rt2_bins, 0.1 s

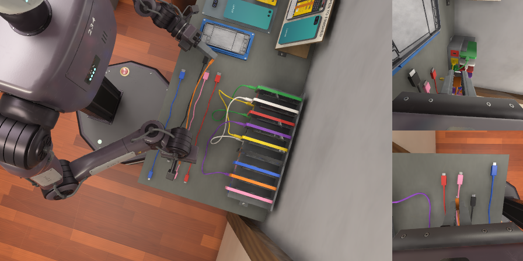R 361 -153 54, 4 -21 -98, -99 -12 -1, 7. L 356 208 82, 93 -33 -17, 16 -5 99, 16. Base. Camera 428 -171 1334, -4 10 -99, 95 31 0

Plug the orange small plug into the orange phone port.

0 125 134 142 127 129 145 255 120 127 125 135 148 128 255 128 128 128
